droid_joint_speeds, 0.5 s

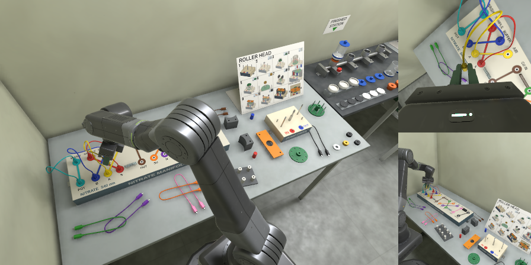R joints -21 41 72 22 57 -37, 612 216 202, 7 36 -93, 75 -64 -19, 14. Torso joints 485. Base. Camera 58 265 1009, 45 -40 -80, -61 -79 5

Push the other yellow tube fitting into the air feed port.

[0.50, 0.20, -0.28, 0.58, 0.17, -1.20, 1.00, 0.000, 0.000, 0.000, 0.000]
